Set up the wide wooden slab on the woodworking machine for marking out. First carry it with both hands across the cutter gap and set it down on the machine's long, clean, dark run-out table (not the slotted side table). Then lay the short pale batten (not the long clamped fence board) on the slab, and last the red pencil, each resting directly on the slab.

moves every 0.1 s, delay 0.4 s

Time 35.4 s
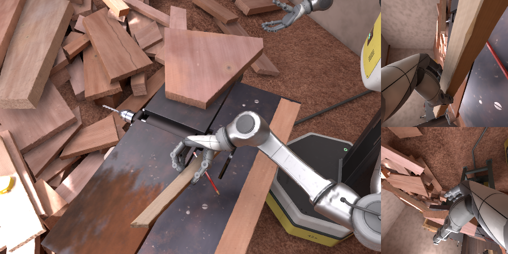C553 R592707573402479496479597488104t509490633i525613635m507613635r489613631e702632599 L496696363454569444576498435028t513486634i523441630m504442625r487445621e599658309

L492498557499509500500
L494498557500508500500
L497499557500508499500
L499499558500508499500
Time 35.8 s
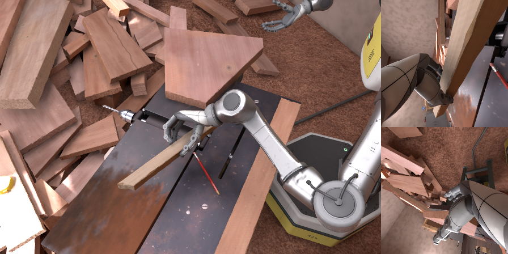C553 R592707574402479496479597488104t509490633i525613635m507613635r489613631e702632599 L490696383449569448569497428028t513486634i523441630m504442625r487445621e585667321

L502498558500508499500e475507538
L504498558500508500500
L507498557500508500500
L509499557500509499500
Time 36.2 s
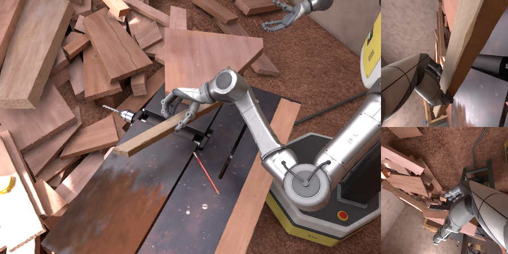C553 R592707574402479496479597488104t509490633i525613635m507613635r489613631e702632599 L486696410443569455559495419028t513486634i523441630m504442625r487445621e573673336

L511498557500508499500
L513499556499508500500
L515499556500508500500
L517499555500508500500
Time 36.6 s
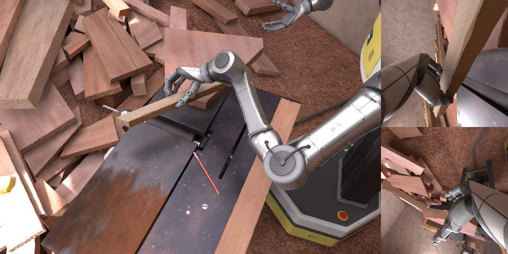C553 R592707574402479496479597488104t509490633i525613635m507613635r489613631e702632599 L487696431440569460551494414028t513486634i523441630m504442625r487445621e564677352

L520498554500508499500e491501540
L522498553500508499500e492499540
L524498553500508499500e494500541
L526499552500507500500e497502541
